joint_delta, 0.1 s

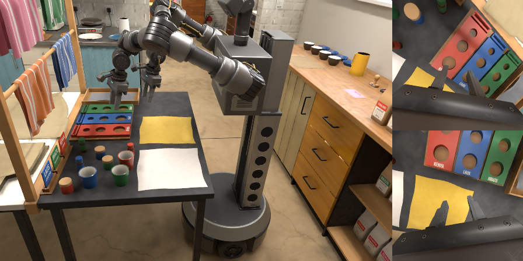R joints 122 -3 -108 106 -65 13 -10, 471 22 147, 22 3 -98, 48 -88 8, 45. L joints 120 6 -123 87 -62 19 18, 610 100 146, 22 2 -98, 47 -88 9, 44. Torso joints 627. Base. Camera 399 1250 722, -12 -84 -52, -99 10 5

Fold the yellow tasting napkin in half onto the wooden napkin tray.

R499503500502501499499500 L500497500497499501500500 B471499554
